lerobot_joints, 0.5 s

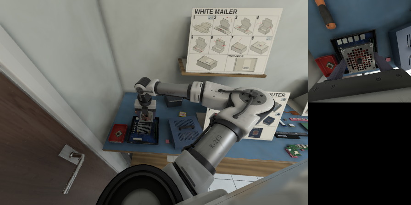R joints 75 106 -93 124 -78 79 67, 628 -88 121, 0 -1 -100, -33 -94 1, 79. Torso joints 677. Base. Head -16 45. Camera 248 -23 622, 68 -20 -71, -28 -96 0
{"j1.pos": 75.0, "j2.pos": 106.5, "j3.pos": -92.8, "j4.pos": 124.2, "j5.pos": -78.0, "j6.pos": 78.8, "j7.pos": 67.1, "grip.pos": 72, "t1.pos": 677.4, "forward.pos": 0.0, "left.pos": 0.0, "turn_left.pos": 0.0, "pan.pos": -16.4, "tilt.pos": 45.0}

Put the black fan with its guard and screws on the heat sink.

{"j1.pos": 73.3, "j2.pos": 105.4, "j3.pos": -96.4, "j4.pos": 129.2, "j5.pos": -82.1, "j6.pos": 75.8, "j7.pos": 73.4, "grip.pos": 63, "t1.pos": 677.5, "forward.pos": 0.0, "left.pos": 0.0, "turn_left.pos": 0.0, "pan.pos": -16.4, "tilt.pos": 45.0}
